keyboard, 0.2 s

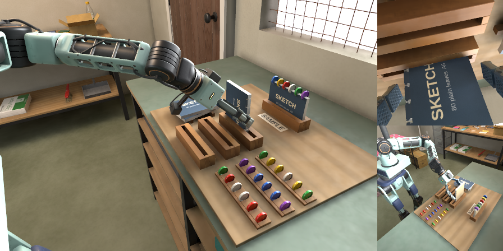R 104 374 604, 61 71 36, -50 -1 86, 122. Base. Camera 457, -4 56 83, 100 7 0

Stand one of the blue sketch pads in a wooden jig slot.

> d7 s5 i2 q12 l1
